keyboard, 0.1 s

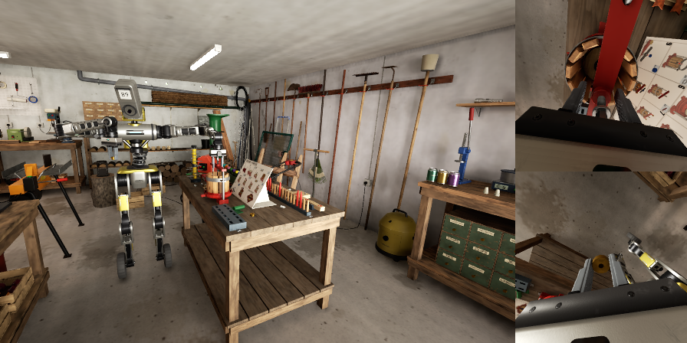R -852 247 1409, 0 100 0, -95 0 31, 29. L -279 338 1697, 0 100 0, 89 0 47, 52. Base. Camera 1346, 1 21 98, 100 -3 0

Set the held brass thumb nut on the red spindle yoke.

R> x29 L> a1 r7 w1
